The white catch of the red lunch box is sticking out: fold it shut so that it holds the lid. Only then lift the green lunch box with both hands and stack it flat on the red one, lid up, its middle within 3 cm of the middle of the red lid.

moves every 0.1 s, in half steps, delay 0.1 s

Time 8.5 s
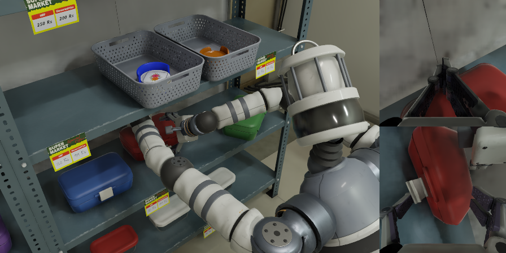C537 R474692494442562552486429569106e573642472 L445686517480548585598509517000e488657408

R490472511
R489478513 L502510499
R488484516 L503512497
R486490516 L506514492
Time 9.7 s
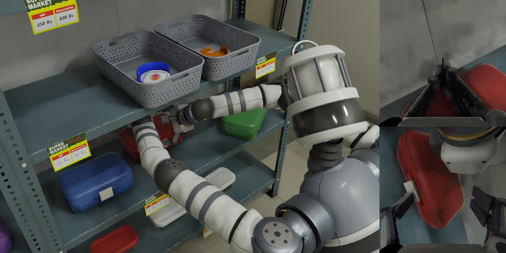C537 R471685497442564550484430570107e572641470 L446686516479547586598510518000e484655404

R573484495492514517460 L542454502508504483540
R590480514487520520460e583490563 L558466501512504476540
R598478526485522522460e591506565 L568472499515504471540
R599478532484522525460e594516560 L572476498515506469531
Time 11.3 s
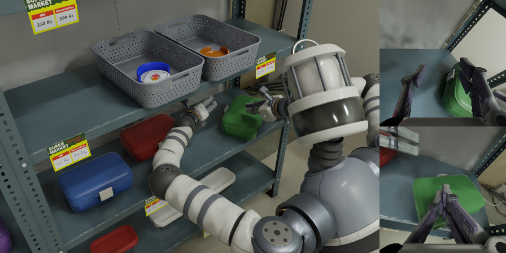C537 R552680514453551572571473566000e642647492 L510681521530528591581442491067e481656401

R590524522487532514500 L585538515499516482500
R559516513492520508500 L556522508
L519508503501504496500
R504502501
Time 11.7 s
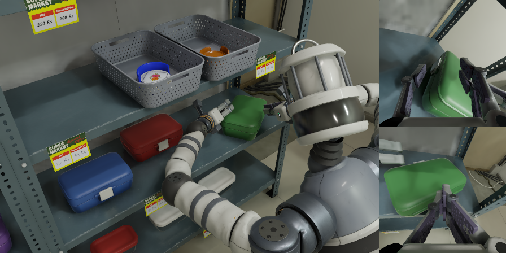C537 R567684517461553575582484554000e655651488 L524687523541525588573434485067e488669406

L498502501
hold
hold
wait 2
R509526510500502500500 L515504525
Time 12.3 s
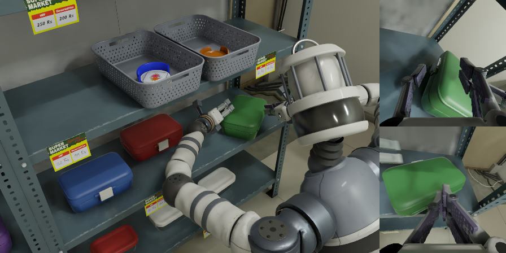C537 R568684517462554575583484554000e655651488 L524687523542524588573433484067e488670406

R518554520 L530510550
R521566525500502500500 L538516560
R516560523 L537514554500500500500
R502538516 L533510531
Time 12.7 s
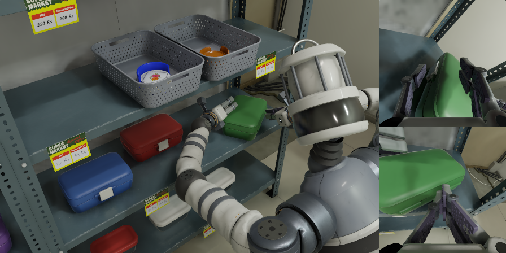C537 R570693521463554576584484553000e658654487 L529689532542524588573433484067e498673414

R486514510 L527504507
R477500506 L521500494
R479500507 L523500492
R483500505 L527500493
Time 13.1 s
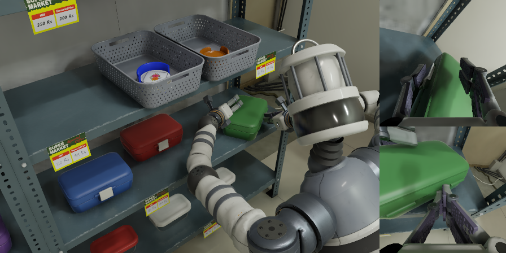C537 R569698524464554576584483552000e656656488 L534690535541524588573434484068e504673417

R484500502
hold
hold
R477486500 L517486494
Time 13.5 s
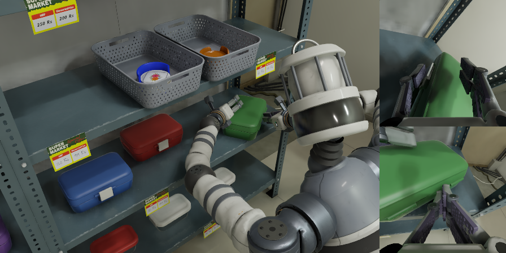C537 R569698524465554577585483551000e655656489 L534690535539524589575435485069e502672417

R468472498500494500500 L504472491497506495500
R451462494500492500500 L484464486498504494500
R435464490501490502500 L468466479498502494500e464478480
R418462488501488502500 L452466475498498494500e457476476
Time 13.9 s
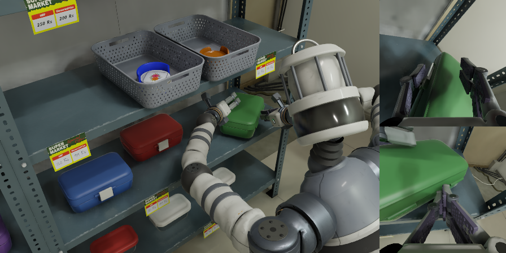C537 R565694523464555576584483552000e651654490 L529686534538525589575435486069e499669415

R410458486501488502500 L443462473498498494500e458480472
R405458485502488501500 L440460474498498494500e464486472
R405458484502488501500 L440460474498498494500
R405458484501486502500 L440460474499498496500
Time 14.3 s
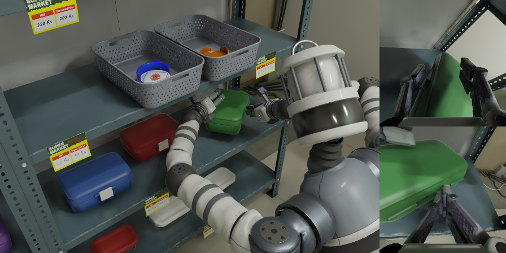C537 R549687521460555574581483556000e638650494 L513678529533524591575435490069e489664409

R405456484501486502500 L438460475499498496500
R407458483501488502500 L440462476498498494500
R411460482502488501500 L444464477498498494500
R439474487 L474478486
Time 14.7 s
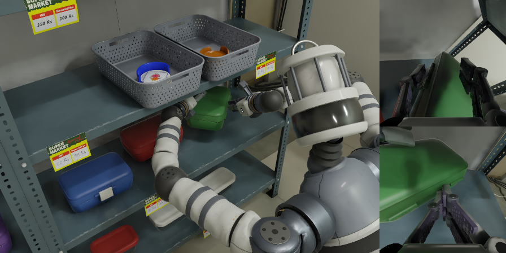C537 R532679518457555571578483560000e622644494 L495670524528525593576435494069e483661403

R469488494501492504500 L505490495
L521498501
hold
R482496496 L516500498
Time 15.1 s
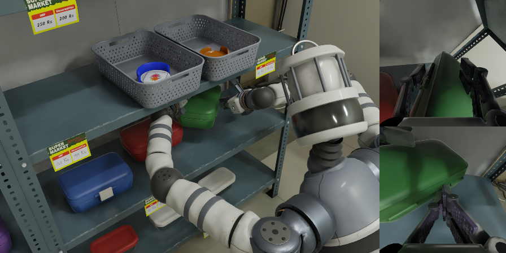C537 R525676517454554570576484562000e617643493 L489667522526525593576435496069e482660401

R446496485500490500500 L481498482500502494500
R408496470500486500500 L441498464500496494500
R389496461502486501500 L422498454498494494500
R386496459503484503500 L419498453498496494500
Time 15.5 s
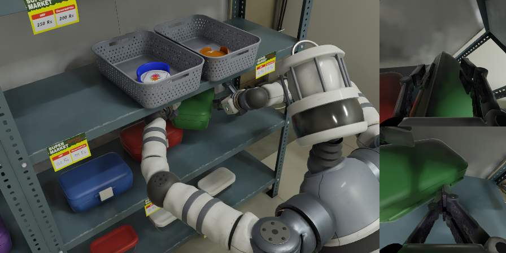C537 R517676514453555569574483565000e610643492 L480667518523525594576435498069e479661398

R384496458501484504500 L418498453499496496500
R384496458501484502500 L418500455501494496500
R388496459501484502500 L423500458500494494500
R402498464501484504500 L435502465500496494500
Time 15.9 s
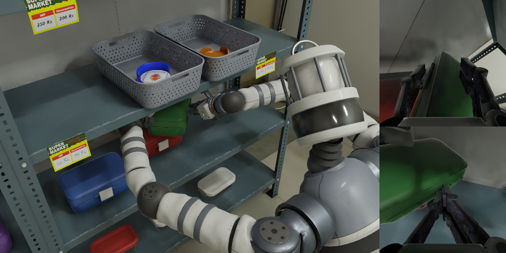C537 R495676507448555565569483570000e591643485 L458667508515525596576436504069e474662390

R424500470501486504500 L459504476
R449506478 L482508488500502494500
R470516487 L504518499
R485522489 L512524505499504496500
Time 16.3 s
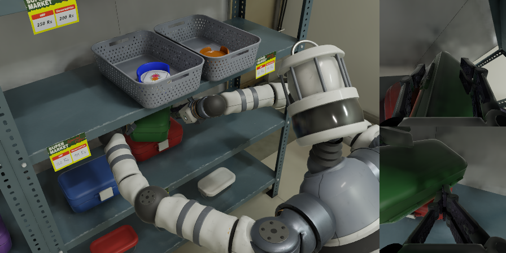C537 R481677503444555562566483573000e580645478 L444668501511524596576435508069e473663389

R506510492 L500510508
R523494494 L485492506
R523492500 L482492503501502496500
L494498500
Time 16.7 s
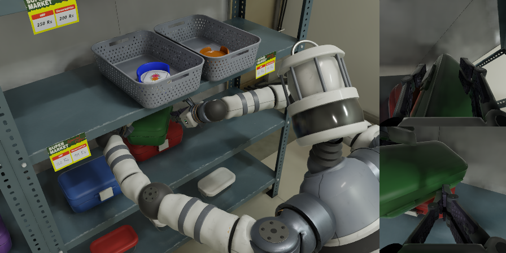C537 R483679501442554562564483575000e582646480 L442670502513525596575435507067e476662393

hold
L500500500
hold
hold
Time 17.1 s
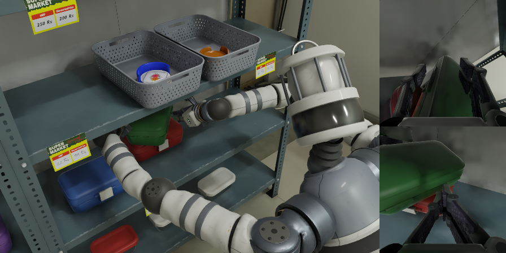C537 R484678501442554561564483575000e583645481 L441670502513525596575434507067e477662395

R525496477500504500540e510502508 L477496490500492500500
R550494454500508500540e518496512 L451494480500484500500
R560492445500510500540e519484510 L441490472500480500500
R558492446500512500540e514482505 L442492474500478500500
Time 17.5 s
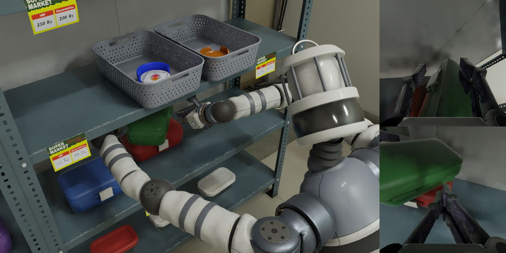C537 R489678496444554563566484573000e585645482 L436669500508524597574434511067e476661393

R558492446499512498540 L442490474500478500500
R553494449499512498540 L446494477500480500500
R535496468 L465496484
L488500495500496500500
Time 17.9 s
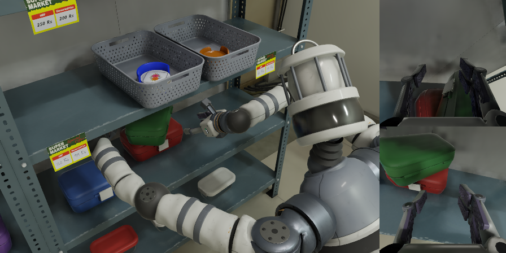C537 R501676485448553567571484568076e587642483 L424668495493525597571434522067e473660389

L498500501
hold
hold
hold
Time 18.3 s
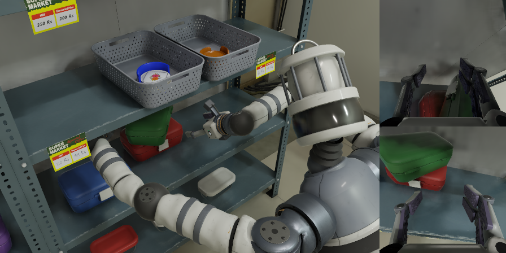C537 R502676483449554567572483567080e587641483 L423668494491525597571434523067e473660389

hold
hold
hold
hold
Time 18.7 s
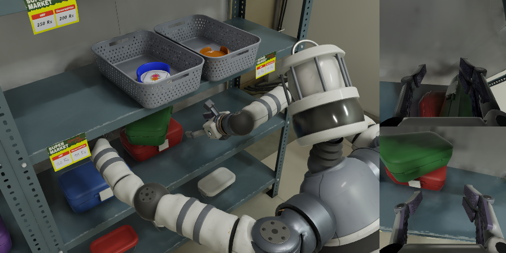C537 R502676483450554567572483567080e587641483 L423667494491525597571434523066e473660389

hold
hold
hold
hold
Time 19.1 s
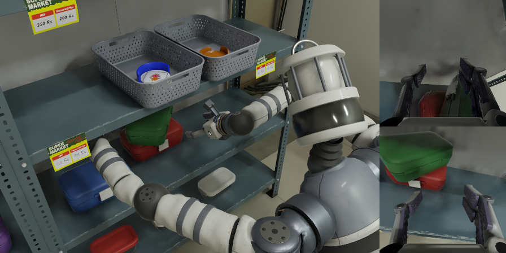C537 R502676483450554567572483567080e587641483 L423668494491525597571434523066e473660389

done
